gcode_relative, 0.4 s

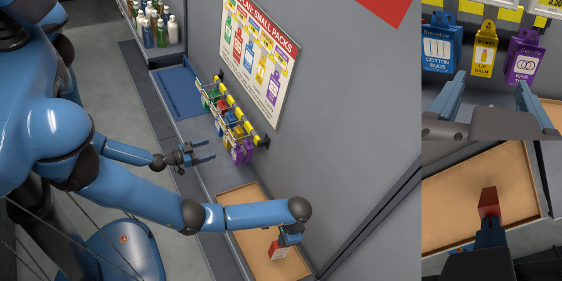R 620 -384 935, 0 0 -100, -18 -98 0, 2. L 537 86 932, 100 -2 0, -2 -100 0, 72. Base. Camera 177 -697 1988, 28 59 -76, 93 -38 4

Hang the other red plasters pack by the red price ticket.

T1 G91 G1 X-19.4 Y74.2 Z0.0 A0.1 B0.0 C16.0 S0.0
T2 G91 G1 X-69.0 Y-36.8 Z-40.2 A0.0 B0.1 C-4.3 S73.7
